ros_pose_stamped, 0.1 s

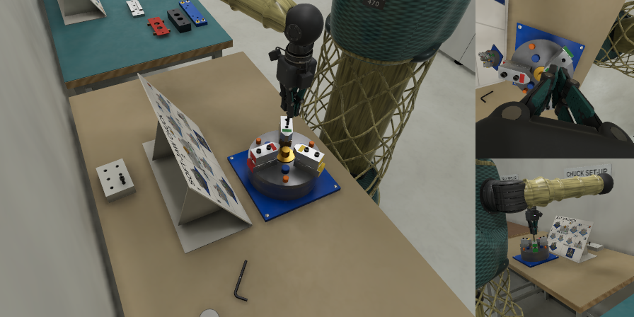R 539 -48 218, 1 1 -100, -88 48 0, 3. Base. Camera 1197 246 832, -53 -37 -76, -58 81 1
pose: {position: {x: 0.5395, y: -0.0476, z: 0.2179}, orientation: {x: -0.510, y: 0.860, z: 0.001, w: 0.005}}
gripper: {position: 0.0032}
base: {forward: 0.0000, left: 0.0000, turn_left: 0.000}

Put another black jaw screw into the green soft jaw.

pose: {position: {x: 0.5405, y: -0.0475, z: 0.2126}, orientation: {x: -0.510, y: 0.860, z: 0.001, w: 0.005}}
gripper: {position: 0.0000}
